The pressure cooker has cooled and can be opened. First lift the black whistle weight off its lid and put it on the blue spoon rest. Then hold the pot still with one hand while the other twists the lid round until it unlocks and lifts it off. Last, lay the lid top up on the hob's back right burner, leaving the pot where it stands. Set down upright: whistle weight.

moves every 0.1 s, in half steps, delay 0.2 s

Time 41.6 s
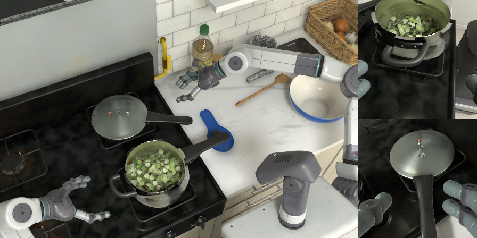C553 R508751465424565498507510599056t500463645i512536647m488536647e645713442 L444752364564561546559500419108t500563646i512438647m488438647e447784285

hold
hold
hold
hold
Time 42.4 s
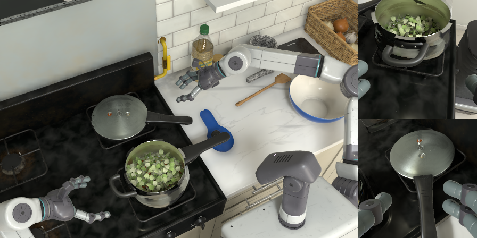C553 R508751465424565498507510599056t500463645i512536647m488536647e645713442 L444752364564561546559500419108t500563646i512438647m488438647e447784285

hold
hold
hold
hold
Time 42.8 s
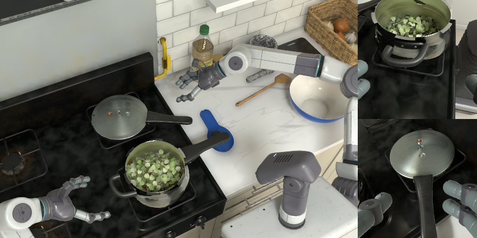C553 R508751465424565498507510599056t500463645i512536647m488536647e645713442 L444752364564561546559500419108t500563646i512438647m488438647e447784285

hold
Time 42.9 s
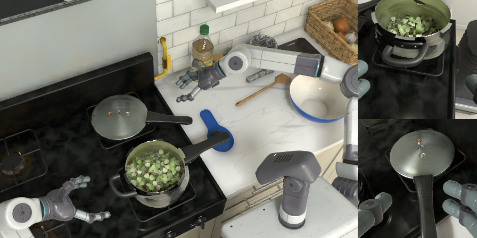C553 R508751465424565498507510599056t500463645i512536647m488536647e645713442 L444752364564561546559500419108t500563646i512438647m488438647e447784285

hold
hold
hold
hold
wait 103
done
